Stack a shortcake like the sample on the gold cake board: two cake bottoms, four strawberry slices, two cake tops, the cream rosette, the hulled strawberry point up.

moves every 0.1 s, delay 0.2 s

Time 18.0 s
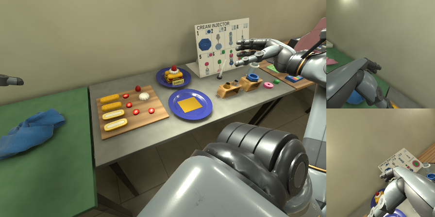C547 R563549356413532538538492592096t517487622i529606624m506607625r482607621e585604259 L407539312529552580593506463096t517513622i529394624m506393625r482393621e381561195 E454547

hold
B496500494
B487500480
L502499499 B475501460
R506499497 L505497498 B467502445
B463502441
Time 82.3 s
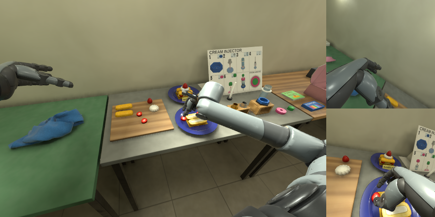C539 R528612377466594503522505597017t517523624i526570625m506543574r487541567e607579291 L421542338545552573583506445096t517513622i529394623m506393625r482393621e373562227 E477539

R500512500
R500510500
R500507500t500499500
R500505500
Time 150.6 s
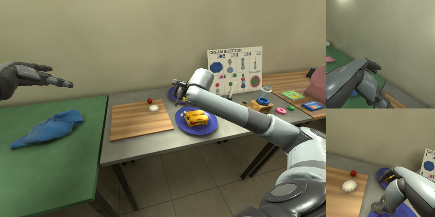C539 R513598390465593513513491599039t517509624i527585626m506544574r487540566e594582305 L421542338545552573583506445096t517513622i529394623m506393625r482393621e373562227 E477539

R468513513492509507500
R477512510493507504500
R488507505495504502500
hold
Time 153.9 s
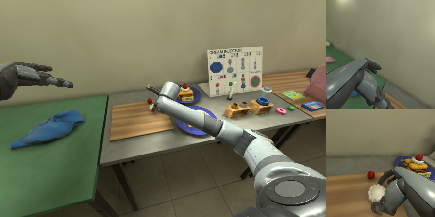C539 R488617398454588506529508595032t516512623i526578625m506544570r487541562e572592314 L421542338545552573583506445096t517513622i529394623m506393625r482393621e373562227 E477539

R500488500
R500496500
hold
hold
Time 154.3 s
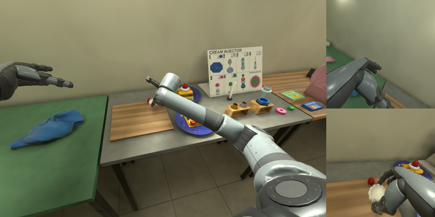C539 R488608398454588506529508595032t516512623i526578625m506544569r487541562e572589316 L421542338545552573583506445096t517513622i529394623m506393625r482393621e373562227 E477539

R510492496500501500500
R521485491500503500500
R531482488500506500500
R538482485500507500500e529493487
R542485484500508500500e533492483
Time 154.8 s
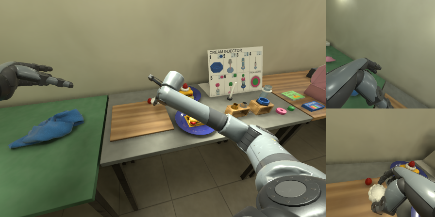C539 R492605396454589507531508595032t516512623i526578625m506544569r487541562e576589315 L421542338545552573583506445096t517513622i529394623m506393625r482393621e373562227 E477539

R544489483500509500500
R544493482500509500500
R544496482499509500500
R544500483499509500500
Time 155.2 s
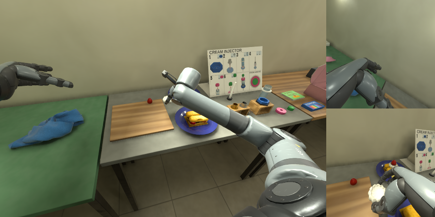C539 R510598389455588513542508590032t516512623i526578625m506544569r487541562e589586307 L421542338545552573583506445096t517513622i529394623m506393625r482393621e373562227 E477539

R545503483500509499500
R544507483500509499500
R541509484499507500500
R533510488499505500500
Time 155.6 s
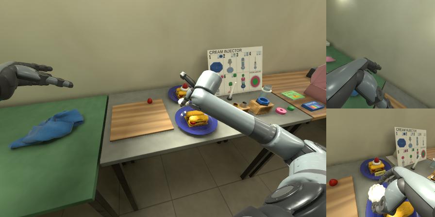C539 R530598382457588520554508584032t516512623i526578625m506544569r487541562e601585294 L421542338545552573583506445096t517513622i529394623m506393625r482393621e373562227 E477539

R524509491500504499500
R512506495
R503502499
hold
